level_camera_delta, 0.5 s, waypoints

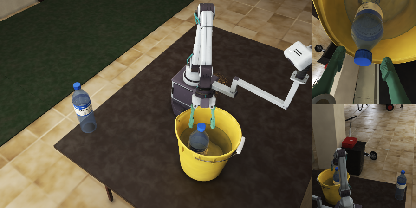R 180 878 712, -2 88 -47, 100 0 -5, 72. Camera 1964, 0 73 69, 100 1 0

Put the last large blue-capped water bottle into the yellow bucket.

R430450540500523500500
